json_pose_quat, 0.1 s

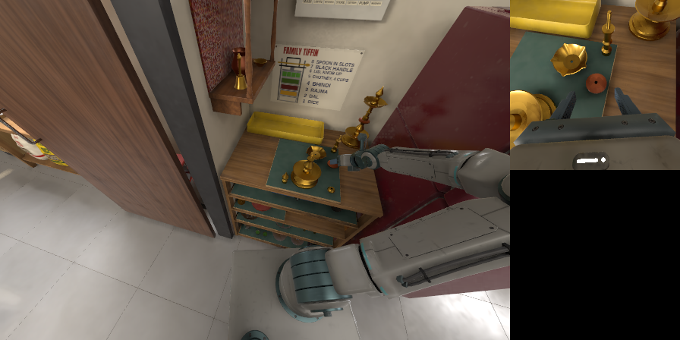R 530 -276 85, 62 2 -78, 0 -100 -2, 73. Base. Camera 1 146 671, 65 -2 -76, -4 -100 0
{"arm": {"position": [0.530, -0.276, 0.085], "rotation": [0.011, -0.944, 0.004, -0.330], "gripper": 0.073}, "base": [0.000, 0.000, 0.000]}

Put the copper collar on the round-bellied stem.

{"arm": {"position": [0.539, -0.279, 0.074], "rotation": [0.003, -0.940, -0.013, -0.341]}}
